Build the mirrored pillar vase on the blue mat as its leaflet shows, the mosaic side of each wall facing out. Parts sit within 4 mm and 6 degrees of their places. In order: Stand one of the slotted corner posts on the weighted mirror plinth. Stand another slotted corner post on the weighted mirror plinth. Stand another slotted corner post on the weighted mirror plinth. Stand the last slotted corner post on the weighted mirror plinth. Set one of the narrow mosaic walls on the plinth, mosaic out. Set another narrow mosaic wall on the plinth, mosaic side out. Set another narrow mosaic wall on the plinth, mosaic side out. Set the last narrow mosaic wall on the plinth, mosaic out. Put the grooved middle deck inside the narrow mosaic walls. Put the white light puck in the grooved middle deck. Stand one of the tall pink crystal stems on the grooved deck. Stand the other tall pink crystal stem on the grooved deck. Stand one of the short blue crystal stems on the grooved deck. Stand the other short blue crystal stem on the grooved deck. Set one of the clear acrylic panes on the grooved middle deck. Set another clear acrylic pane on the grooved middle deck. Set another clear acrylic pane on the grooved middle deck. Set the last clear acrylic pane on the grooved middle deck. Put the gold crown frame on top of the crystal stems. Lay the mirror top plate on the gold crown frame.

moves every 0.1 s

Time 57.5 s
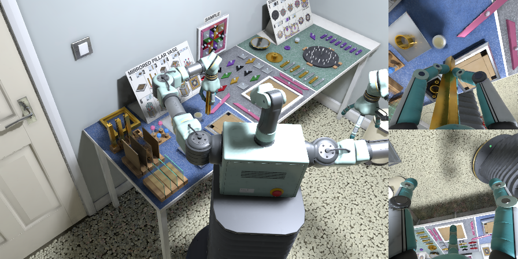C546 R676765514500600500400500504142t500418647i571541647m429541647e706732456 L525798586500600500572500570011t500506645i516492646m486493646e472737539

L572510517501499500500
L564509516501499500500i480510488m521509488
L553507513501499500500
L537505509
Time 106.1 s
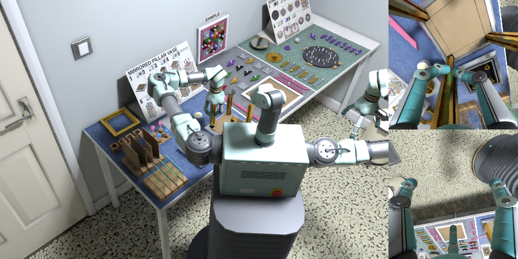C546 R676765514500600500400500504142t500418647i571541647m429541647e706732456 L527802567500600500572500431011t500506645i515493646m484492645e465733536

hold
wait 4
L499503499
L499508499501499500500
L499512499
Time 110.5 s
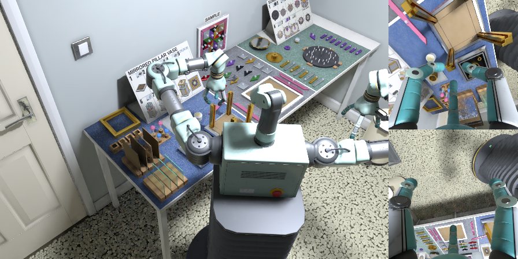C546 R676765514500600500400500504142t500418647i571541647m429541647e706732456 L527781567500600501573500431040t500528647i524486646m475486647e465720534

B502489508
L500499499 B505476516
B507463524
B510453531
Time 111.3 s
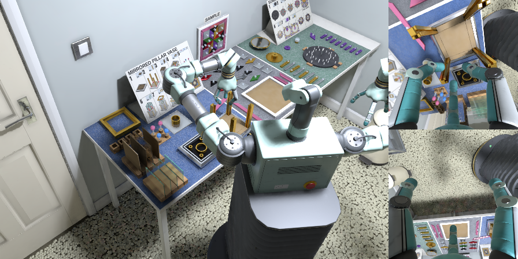C546 R696765538500600500401500489142t500418647i571541647m429541647e734732485 L541781568500600501582501443040t500528647i524486646m475486647e484720526

B512446537
B510454531
B508464524
B505476516
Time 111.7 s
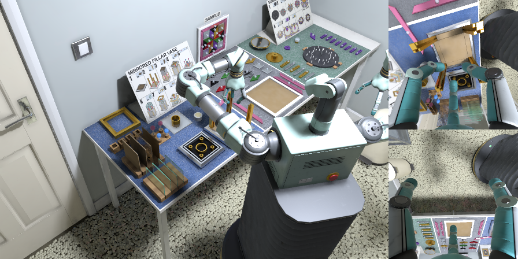C546 R707765554500600500402500480142t500418647i571541647m429541647e749732505 L549781570499600500587501451040t500528647i524486646m475486647e496720522

B502488508
hold
hold
hold
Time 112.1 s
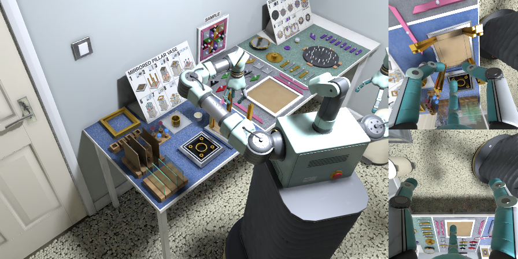C546 R707765555500600500402500478142t500418647i571541647m429541647e751732508 L549781569500600501588500452040t500528647i524486647m475486647e497720521

hold
hold
hold
hold
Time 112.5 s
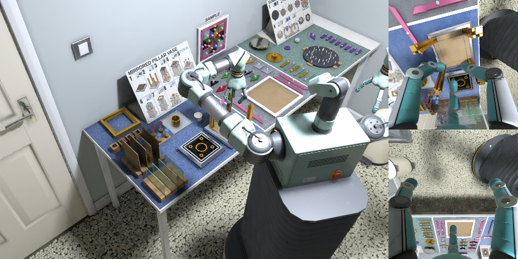C546 R708765556500600500402500478142t500418647i571541647m429541647e751732507 L550781570500600500588501452040t500528647i524486646m475486647e498720522

hold
L489499494500496500500
L479500489500492500500
R500499499 L463501483500487500500
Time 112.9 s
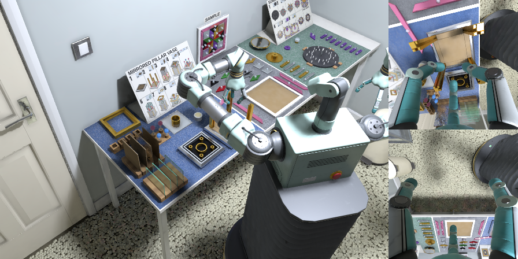C546 R708765556500600500402500478142t500418647i571541647m429541647e751732507 L548781569500600500589501454040t500528647i524486646m475486647e496720520

L450501477500482500500
L440501472500479500500
L435501470500477500500
L433502469500476500500
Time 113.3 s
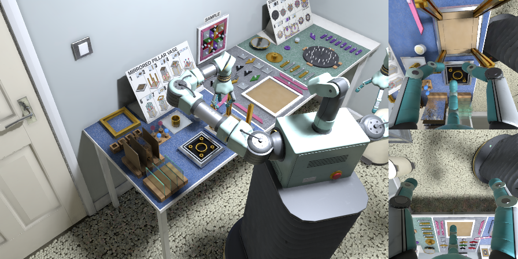C546 R708765556500600500402500478142t500418647i571541647m429541647e751732507 L532782562500600501596500472040t500528647i524486646m475486647e486721508

L433502469500476500500
L433503469500476500500
L432503469500476500500
L432504469500476500500
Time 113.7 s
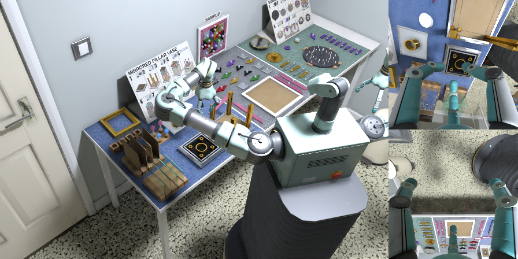C546 R708765556500600500402500478142t500418647i571541647m429541647e751732507 L512783553500600501600500497040t500528647i524486646m475486647e476724492

L432504468500475500500
L433504469500475500500
L433504469500475500500
L433504469500476500500
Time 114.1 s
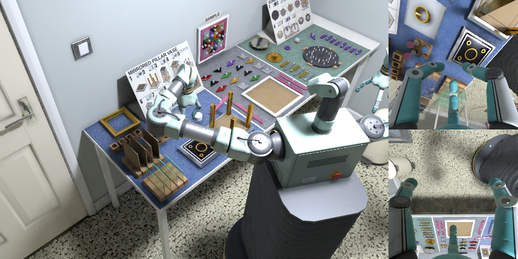C546 R707765556500600500402500478142t500418647i571541647m429541647e751732507 L491784544500600501597500523040t500528647i524486646m475486647e470727476

L433504469500476500500
L433503469500476501500
L433503469500476501500
L435503470500477501500
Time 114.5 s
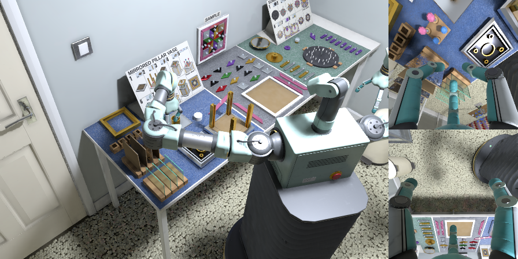C546 R707765556500600500402500478142t500418647i571541647m429541647e751732507 L471786535500600501588500547040t500528647i524486646m475486647e468730464

L439503471500478500500
L449503475500481500500
L460502480500485500500
L475501487
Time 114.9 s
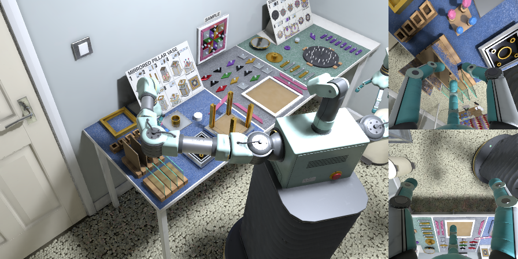C546 R707765556500600500402500478142t500418647i571541647m429541647e751732507 L454787527500600501577499564040t500528647i524486646m475486647e467732457

hold
L495499497
hold
hold
hold
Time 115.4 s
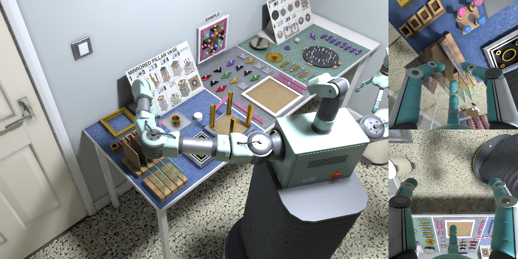C546 R707765556500600500402500478142t500418647i571541647m429541647e751732507 L451787525500600501574499567040t500528647i524486646m475486647e467732456

hold
hold
L502498500
hold
L502498500
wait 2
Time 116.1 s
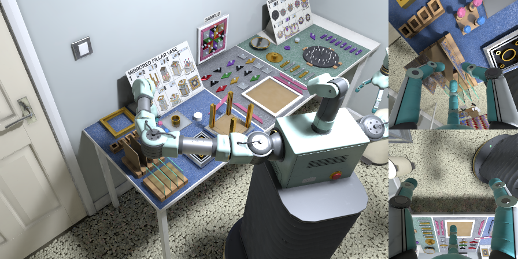C546 R707765556500600500402500478142t500418647i571541647m429541647e751732507 L451787526500600501574499567040t500528647i524486646m475486647e467732456

hold
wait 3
L501507499499499500500t500495500i496502500m505502500
L501516498
L501524498t500495500i496502500m505502500
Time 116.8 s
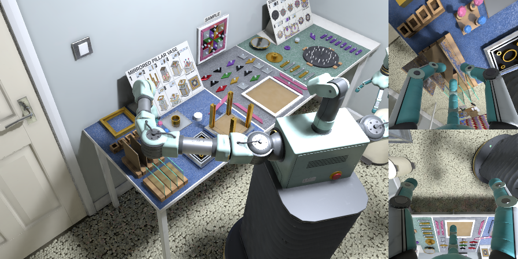C546 R707765556500600500402500478142t500418647i571541647m429541647e751732507 L451790526500600500574500568033t500524647i521488647m479488647e467733457

L501528498t500495500i496502500m505503500
L501526499500499500500t500496500i496502500
L500522499t500497499i497502499m504502499
L501514499t500492497i490506496m510506495
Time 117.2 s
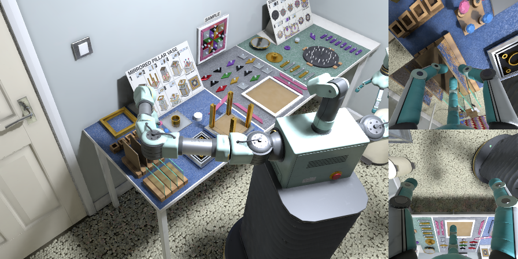C546 R707765556500600500402500478142t500418647i571541647m429541647e751732507 L451798525500600500573500568023t500519646i517490646m484490646e467735457

Lt500498499i497502499m503502499
Lt500494498i493504497m507504497
Lt500503502i504498502m495497502
L500499499
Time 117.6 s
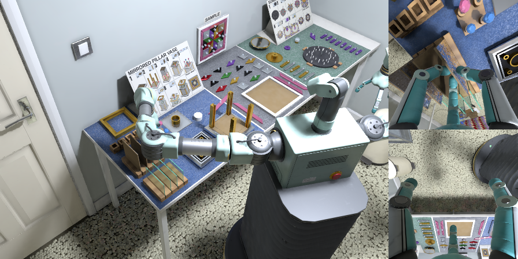C546 R707765556500600500402500478142t500418647i571541647m429541647e751732507 L451799525500600500573500568015t500516645i513492645m487493645e467735457

L500499499t500504502
Lt500497500i499501501m501501501
Lt500495500i497502501
Lt500495500i496502500
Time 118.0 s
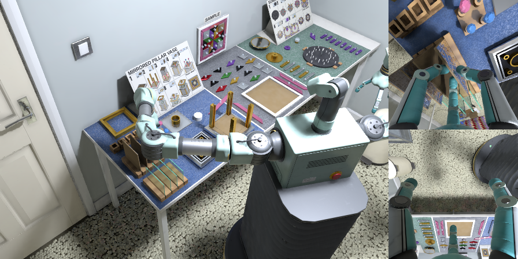C546 R707765556500600500402500478142t500418647i571541647m429541647e751732507 L451799525500600500573500568015t500514646i514492647m486492646e467735457

Lt500496500i496502500m504502500
Lt500495500i495503500m504502500
Lt500495500
Lt500501500i495503500m504502500
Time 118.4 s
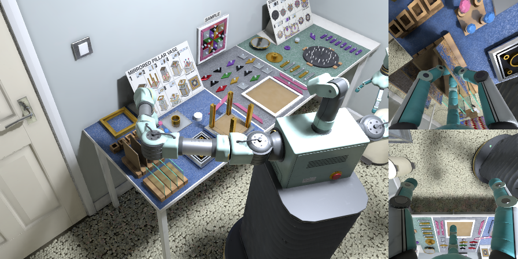C546 R707765556500600500402500478142t500418647i571541647m429541647e751732507 L451799525500600500573500568008t500511647i511494648m489493647e467735457

Li500500499m504503500
Lt500501499m505503500
Lm505503499
Li499501500m502502499
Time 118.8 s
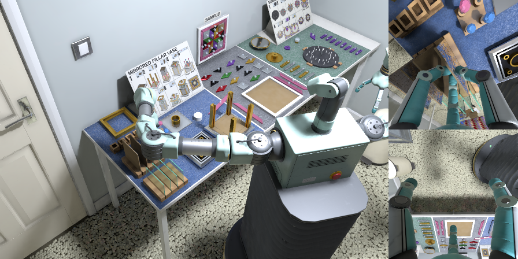C546 R707765556500600500402500478142t500418647i571541647m429541647e751732507 L451799525500600500573500568007t500513647i510494646m493495647e467735457

Lt500493497i491505496m508505495
Lt500487493i484510490m515509489
Lt500483491i481511486m519512485
L501496499i483511487
L501487499t500485492i483510488m517511487
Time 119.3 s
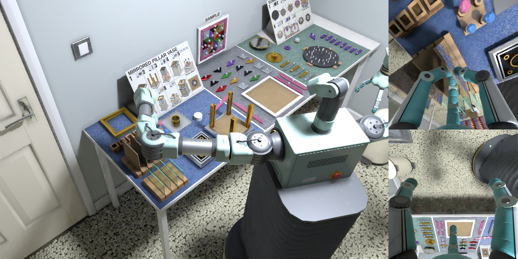C546 R707765556500600500402500478142t500418647i571541647m429541647e751732507 L451799525500600500573500568000t500511646i506496645m495496645e467735457

L501473499
L500455499
L500440499
L501430499
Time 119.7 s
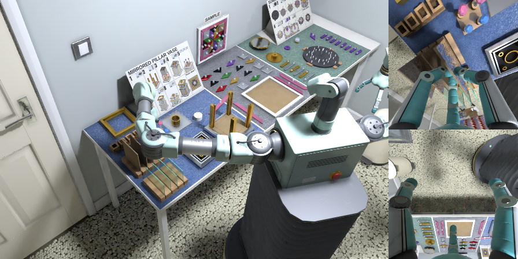C546 R707765556500600500402500478142t500418647i571541647m429541647e751732507 L451789525500600500573500568000t500511646i506496645m495496645e467733457

L502425499e502476511
L504423500e503472514
L509425503e505467515
L525440511e505472520
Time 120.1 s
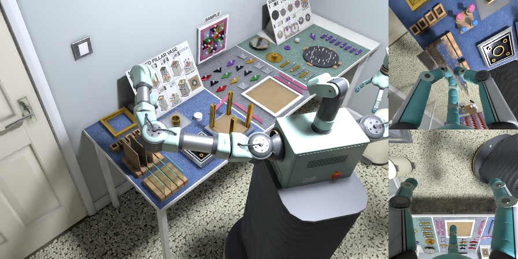C546 R707765556500600500402500478142t500418647i571541647m429541647e751732507 L452767526500600500573500568000t500511646i506496645m495496645e468726459

L543457519e505478523
L558473527500499500500e505485527
L565483531e506487530
L568488532501499499500
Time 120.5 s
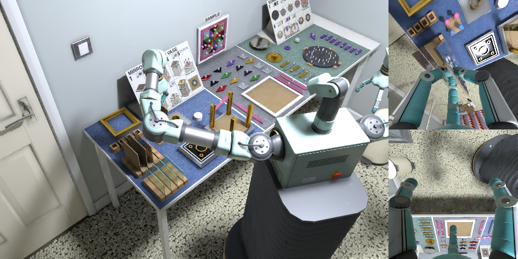C546 R707765556500600500402500478142t500418647i571541647m429541647e751732507 L466756533500600500573500569000t500511646i506496645m495496645e469720466

L569490533
L570490533501499498500
L570490533
L570491533
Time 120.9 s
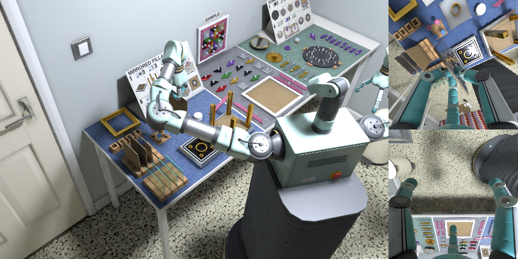C546 R707765556500600500402500478142t500418647i571541647m429541647e751732507 L486753543500600501572499569000t500511646i506496645m495496645e472717477

L569491532501499499500
L569492533501499499500
L569493533
L569495533501499499500
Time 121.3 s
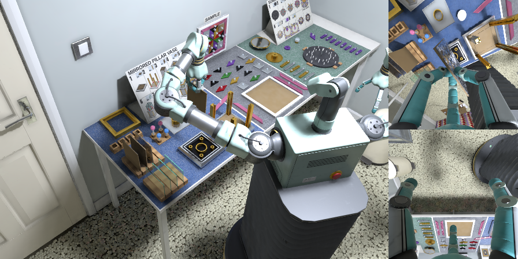C546 R707765556500600500402500478142t500418647i571541647m429541647e751732507 L507751554501600501571498570000t500511646i506496645m495496645e478714492

L570497533501499499500
L570498533
L569498533501498499500
L569499532
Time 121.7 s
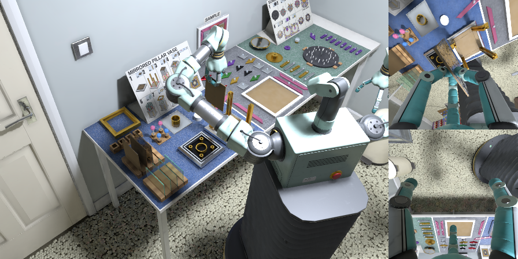C546 R708765556500600500402500478142t500418647i571541647m429541647e751732507 L526751563501600502571498571000t500511646i506496645m495496645e488712509

L569499532502499499500
L567499532502499499500e549503548
L564499530
L554499525501499499500
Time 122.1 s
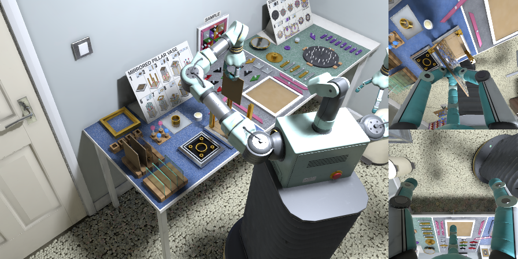C546 R708765556500600500402500479142t500418647i571541647m429541647e751732507 L549751575502600503570497572000t500511646i506496645m495496645e502712523

L542499519
L526499512
L513499505501500499500
hold
